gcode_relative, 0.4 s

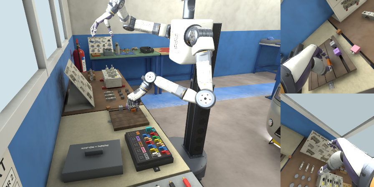R 595 -63 1261, 0 0 -100, 100 0 0, 96, tips 15 -12 123, 21 106 124, 4 106 125, -13 107 122, -28 104 102. L 443 185 843, 5 1 -100, -99 -12 -5, 12, tips 15 -27 124, 16 -66 125, 6 -44 67, -10 -40 59, -21 -40 53. Base. Camera 579 1133 1352, -17 -90 -39, -98 19 0

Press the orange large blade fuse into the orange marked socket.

T2 G91 G1 X1.9 Y11.9 Z33.5 A0.0 B0.0 C0.0 S0.0
T2 M100 (middle) 0.1 -0.5 -2.4
T2 M100 (ring) -0.9 -1.6 -2.0
T2 M100 (little) -0.5 -1.2 -2.3
